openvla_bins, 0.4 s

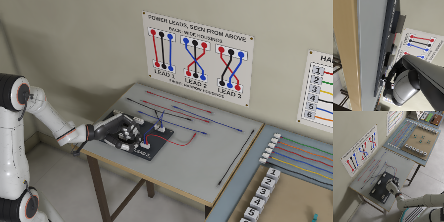R -104 130 1742, 88 47 -1, 35 -65 68, 0, tips 24 57 156, 27 76 158, 9 61 105, -14 57 94, -30 55 85. Base. Camera 2030, -6 -77 -64

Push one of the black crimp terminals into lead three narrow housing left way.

128 128 128 128 128 128 0 129 132 125 129 123 125 128 128 122 128 128 123 128 129 124 128 128 128
